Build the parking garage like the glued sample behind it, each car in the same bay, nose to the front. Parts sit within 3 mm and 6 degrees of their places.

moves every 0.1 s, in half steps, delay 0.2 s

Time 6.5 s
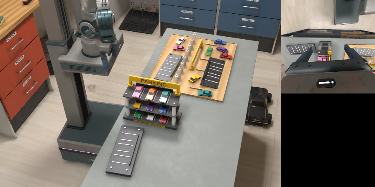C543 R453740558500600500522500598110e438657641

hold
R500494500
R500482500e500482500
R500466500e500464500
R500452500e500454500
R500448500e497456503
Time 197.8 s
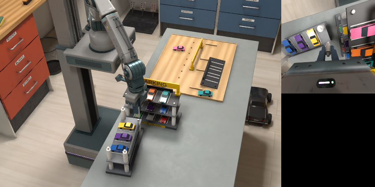C543 R484771510501600500546500589017e447662572

R501528501
R501522501
R500514500
R500512500
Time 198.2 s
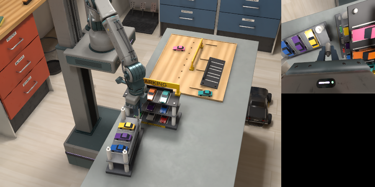C543 R484776511501600500546500589017e447663571

R500512500
R500512500
R500510500
hold
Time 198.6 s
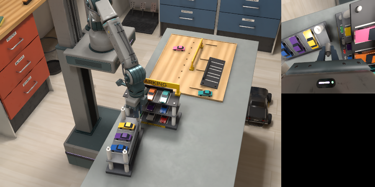C543 R484778511501600500547500589017e448665570

hold
R500502500501498501515
R500502500501498501513
hold
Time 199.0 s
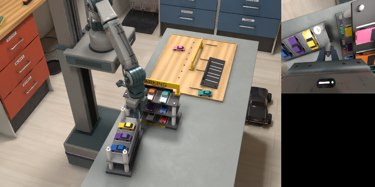C543 R484779511501600500546500589017e448665569

hold
hold
hold
R500482500
R500460503
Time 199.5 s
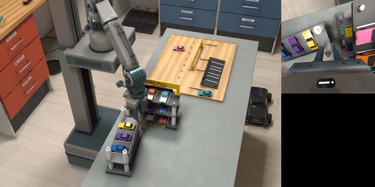C543 R484780511500600500546500589030e448666569

R501424504
R507400510500498500500
R523390525500488500500
R539400546503478500495
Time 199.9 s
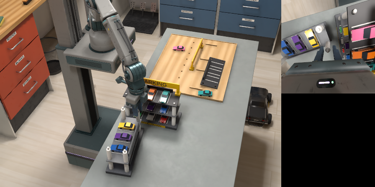C543 R484772511500600500546500589030e447662572

R558422570503470500500
R572446584503464500496
R579468594504458499500e510476538
R582482596504456499500e513484530
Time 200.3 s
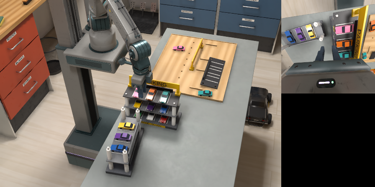C543 R492751520501600501533499594025e447652584

R582492596503456500500
R585498599503456500500
R586504601504456499500
R583508598504456499500
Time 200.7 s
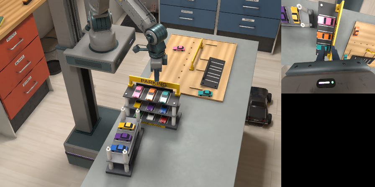C543 R509746539500600503503497600021e451648591

R582514596504458501500
R583520598504458501500
R583528598503458500500
R581532595503456500500e554526491
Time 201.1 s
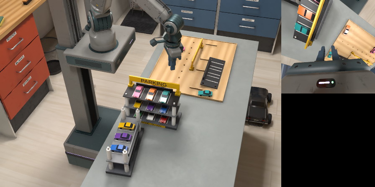C543 R528749562498600505468494595021e461649594

R579538594503458500500e559534488
R579544591503460500500
R578548592503460500500
R576550591503458500500
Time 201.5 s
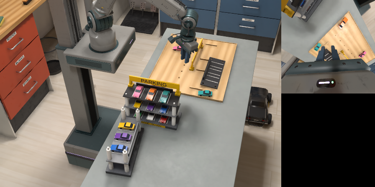C543 R543755580497600506444493583021e470654592

R573556588501460501500
R572560587501462501500
R572564587501462501500
R569570581501464501500
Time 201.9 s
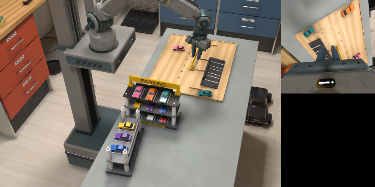C543 R559765598494600507423491563021e486664593

R560578570500468500500
R549580556501474499500
R530566535501482499500
R513548515
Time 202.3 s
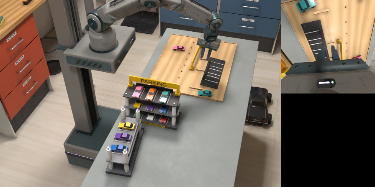C543 R574780615490599506409489541021e504678598

R503528503
R500514500
hold
hold
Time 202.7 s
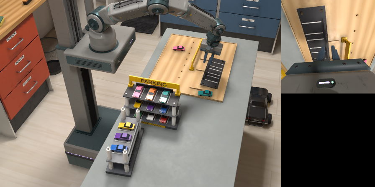C543 R578791620490599505406489534021e510686600

hold
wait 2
R499514499
R500528497499498499500
R500540497e510524496
